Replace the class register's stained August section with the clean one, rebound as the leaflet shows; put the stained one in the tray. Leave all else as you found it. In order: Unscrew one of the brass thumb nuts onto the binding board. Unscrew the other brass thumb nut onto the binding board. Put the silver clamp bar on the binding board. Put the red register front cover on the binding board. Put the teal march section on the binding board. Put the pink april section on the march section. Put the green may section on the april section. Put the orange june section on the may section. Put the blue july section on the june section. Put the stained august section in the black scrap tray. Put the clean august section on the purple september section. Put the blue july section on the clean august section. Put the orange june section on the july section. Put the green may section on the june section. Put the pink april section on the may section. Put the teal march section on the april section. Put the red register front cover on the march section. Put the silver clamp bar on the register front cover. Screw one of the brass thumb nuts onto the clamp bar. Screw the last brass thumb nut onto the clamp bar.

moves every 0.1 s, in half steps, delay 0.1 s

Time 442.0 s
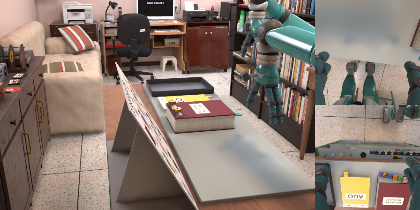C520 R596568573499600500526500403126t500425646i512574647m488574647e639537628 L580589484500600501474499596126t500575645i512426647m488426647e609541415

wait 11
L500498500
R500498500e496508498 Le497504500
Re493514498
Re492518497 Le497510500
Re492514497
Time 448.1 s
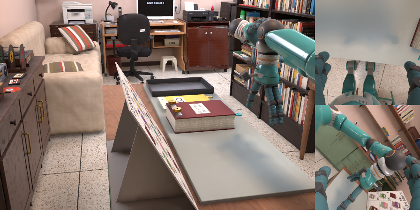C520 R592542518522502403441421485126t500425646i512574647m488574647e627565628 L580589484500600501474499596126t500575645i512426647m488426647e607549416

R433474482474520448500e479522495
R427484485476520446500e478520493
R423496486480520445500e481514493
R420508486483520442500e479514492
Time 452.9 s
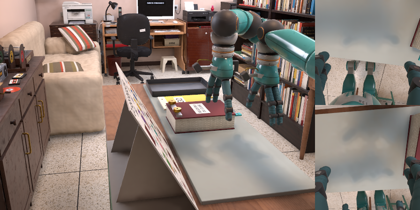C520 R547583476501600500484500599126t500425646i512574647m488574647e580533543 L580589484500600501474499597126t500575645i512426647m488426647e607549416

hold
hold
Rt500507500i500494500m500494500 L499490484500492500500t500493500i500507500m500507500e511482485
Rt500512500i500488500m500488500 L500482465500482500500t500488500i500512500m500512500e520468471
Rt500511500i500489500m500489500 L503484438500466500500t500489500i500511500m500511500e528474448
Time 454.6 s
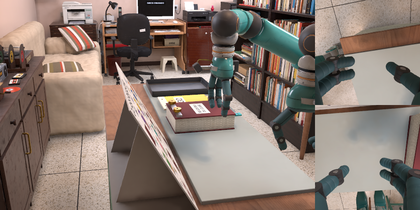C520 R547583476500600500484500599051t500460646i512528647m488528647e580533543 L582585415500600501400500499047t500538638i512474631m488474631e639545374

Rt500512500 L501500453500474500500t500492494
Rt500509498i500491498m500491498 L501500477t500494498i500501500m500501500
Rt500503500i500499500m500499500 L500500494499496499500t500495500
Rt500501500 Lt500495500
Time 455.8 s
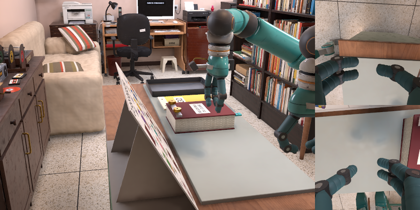C520 R544583481500600500484500599035t500473645i512525647m488525647e577533547 L580584412501600501402501483027t500523630i512479630m488479630e642545374

B506473501
B508470500
B509467500
B509465501
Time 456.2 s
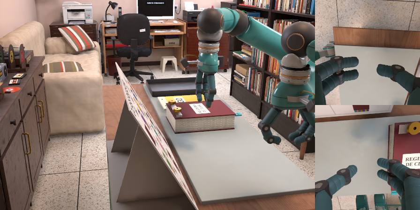C520 R539583491500600500484500599035t500473645i512525647m488525647e571533558 L575584421501600501402501483027t500523629i512479630m488479630e636545385

B509464501
B509463501
B509463500
B509464500
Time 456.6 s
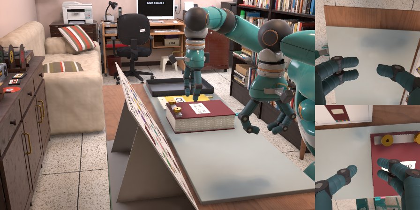C520 R530583506500600500483500599035t500473645i512525647m488525647e563533572 L566584437501600501402501482027t500523629i512479630m488479630e628545399

B508465501
B508466501
B508468500
B507471500
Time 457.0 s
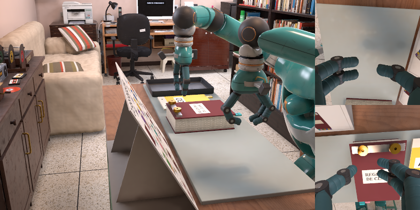C520 R523583520500600500483500599035t500473645i512525647m488525647e555533585 L558584451501600501402501482027t500523629i512479630m488479630e621545413

B506475501
B505479501
B504482500
B504486500
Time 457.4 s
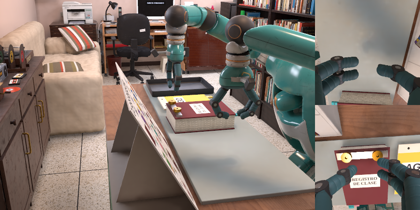C520 R517583529500600500483500599035t500473645i512525647m488525647e550533596 L553584460501600501402501482027t500523629i512479630m488479630e615545423

B503491500
L500500497
hold
hold
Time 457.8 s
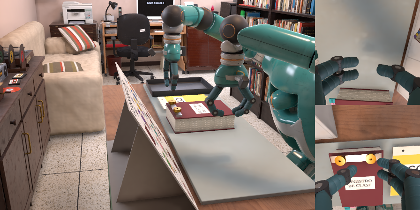C520 R515583533500600500483500599035t500473645i512525647m488525647e547533599 L551585463501600501402501482027t500523629i512479630m488479630e613545427

hold
hold
R500518506500502500500t500501500i500499500m500499500
R500538508t500506499i500495499m500495499
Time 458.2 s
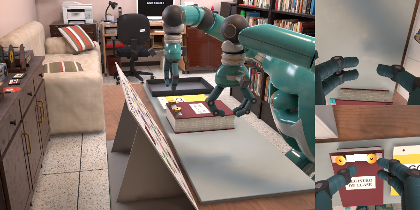C520 R516583532500600500483500599035t500473645i512525647m488525647e547533599 L551584463501600501402501482027t500523629i512479630m488479630e613545427

R499550511500504500500t500503499i500497499m500497499
R499554511500506500500t500501500i500501500m500501500
R500542508t500498501i500502501m500502501
R500528503
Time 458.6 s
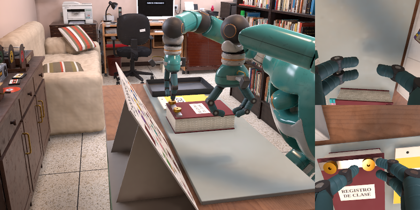C520 R515594535500600500487500599030t500476645i512523646m488523646e545537603 L551584463501600501402501482027t500523629i512479630m488479630e613545427

R500518500
R500516500
hold
hold
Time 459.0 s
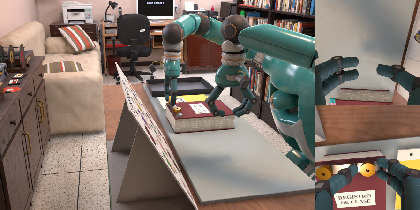C520 R515598535500600500487500599032t500475646i512524647m488524647e544539604 L551584463501600501402501482027t500523629i512479630m488479630e613545427

R500500500
hold
Rt500505500i500495500m500495500
R501500499t500506500i500494500m500494500
R503500497500498500500t500506500i500494500m500494500
R503498497500488500500t500502499i500498499m500498499
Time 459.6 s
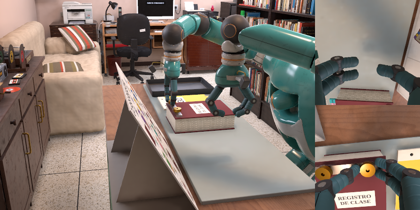C520 R516598535500600500486500599024t500479646i512520647m488520647e544539604 L551584463501600501402501482027t500523629i512479630m488479630e613545427

R501500499500476500500t500509496i500493497m500493497
R500500500500452500500t500518492i500486494m500486494e500500500
R501500501500430500500t500526487i500479491m500479491
R501498501500412500500t500532481i500475488m500474488
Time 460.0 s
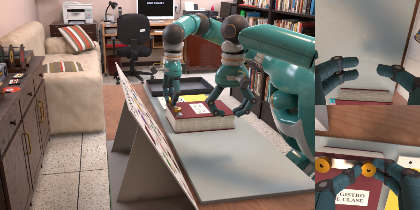C520 R516598534500600500460500592016t500483644i512516645m488517646e544540604 L551584463501600501402501482027t500523629i512479630m488479630e613545427

R500498503501400499500
R500498503501394499500t500531483i500476489e496512501
R500498503500392500500t500530483m500476489
R500498503499392499500m500477489
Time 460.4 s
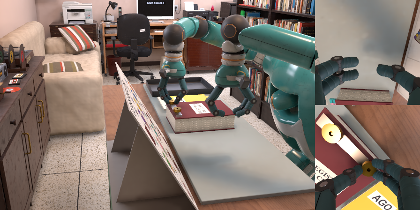C520 R516598534500600501413500548014t500484644i512515645m488515645e543543604 L551584463501600501402501482027t500523629i512479630m488479630e613545427

R498498504500392500500e496508501
R498498504500392500500
R498498504500394500500t500529484i500477490m500477490
R497498503501394499500e497510500
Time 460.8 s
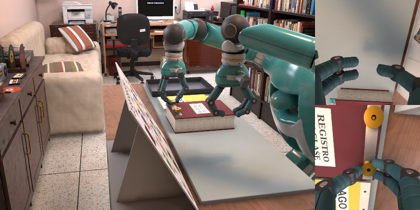C520 R516598535500600500408500460014t500484644i512515645m488515645e542545605 L551584463501600501402501482027t500523629i512479630m488479630e613545427

R497498503501392499500
R497498503500392500500
R497498503500394500500t500528485i500478490m500478490e497508500
R496498501501394499500
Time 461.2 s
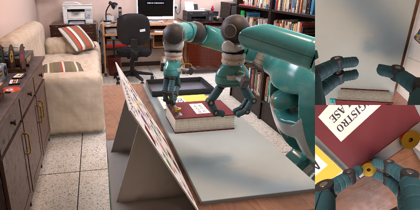C520 R516598535500600500466500406014t500484644i512515645m488515646e541548606 L551584463501600501402501482027t500523629i512479630m488479630e613545427

R496498501501392499500t500527486
R496498501500392500500e499504499
R496498501500394500500t500526487i500479491m500479491
R497498500500394500500
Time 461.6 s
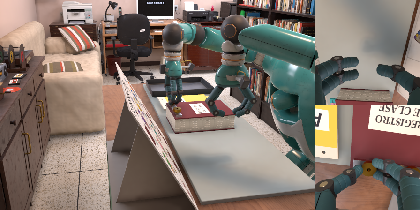C520 R516598535500600500545500410014t500484644i512515645m488516646e541550605 L551584463501600501402501482027t500523629i512479630m488479630e613545427

R496498498500392500500
R496498498501392501500t500525487m500479491e499502493
R497498497501392501500t500524488i500480491m500480491
R499498499500394500500t500523489
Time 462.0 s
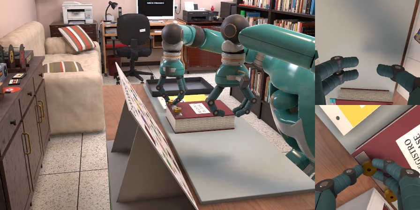C520 R515598535500600500596500471015t500484644i512516646m488516646e540552605 L551584463501600501402501482027t500523629i512479630m488479630e613545427

R499500499500394500500i500481492m500481492
R500500497500392500500t500522489e499502493
R500498497500392500500
R500498497500392500500
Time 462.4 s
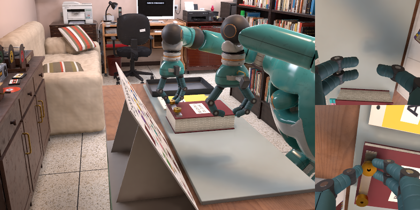C520 R515598535500600500592500540015t500484644i512516646m488516646e540554604 L551584463501600501402501482027t500523629i512479630m488479630e613545427

R501500499500400500500
R500500500500438500500t500521490i500482492m500482492
R500498500500478500500
hold
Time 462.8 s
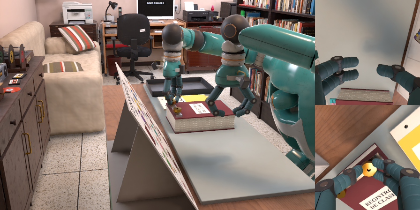C520 R515598534500600500546500589015t500484644i512516646m488516646e539556603 L551584463501600501402501482027t500523629i512479630m488479630e613545427

hold
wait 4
R500498500500504500500t500511496i500491497m500491497
R500498500500514500500t500501500i500499500m500499500e500492500
R499498499500546500500t500499500i500501500m500501500
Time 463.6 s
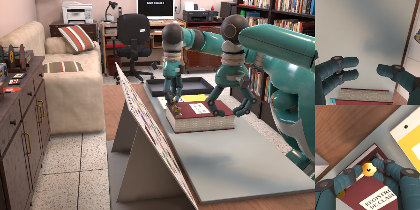C520 R515597534500600500547500588015t500483644i512516646m488516646e539556603 L551584463501600501402501482027t500523629i512479630m488479630e613545427

R499498501499578501500t500498500i500502500m500502500
R499500501499598501500t500497499i500503499m500503499e501492504 Le500502500
R499500501500608500500
R500500500500610500500i500502499
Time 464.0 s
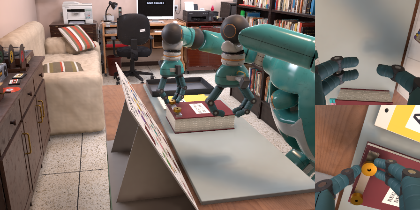C520 R515597535500600500590500544023t500480644i512519646m488520646e540554604 L551585463501600501402501482027t500523629i512479630m488479630e613545427

R499500501500610500500i500501500m500501500e503490503
R500500503500610500500
R501500501500610500500m500500501
R501500501500610500500m500501500e503490503
